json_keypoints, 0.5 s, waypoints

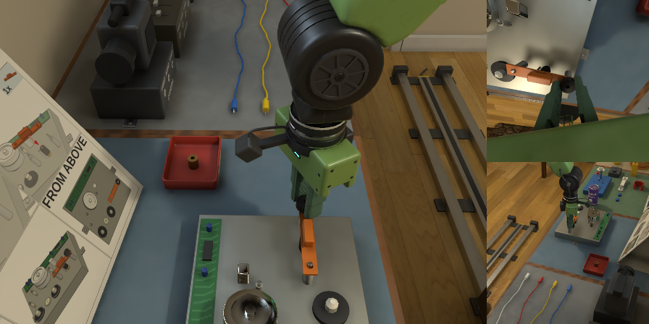R 784 98 75, 0 0 -100, 47 -88 0, 23. Base. Camera 851 473 540, 3 -70 -71, -100 -3 -1
{"arm": {"points": [784.2, 97.2, 195.2, 774.0, 116.7, 75.3, 794.2, 78.4, 75.1]}, "base": [0.0, 0.0, 0.000]}

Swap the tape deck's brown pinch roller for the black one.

{"arm": {"points": [784.4, 97.9, 196.2, 770.7, 123.9, 76.2, 798.1, 72.5, 76.1]}, "base": [0.0, -0.5, 0.000]}
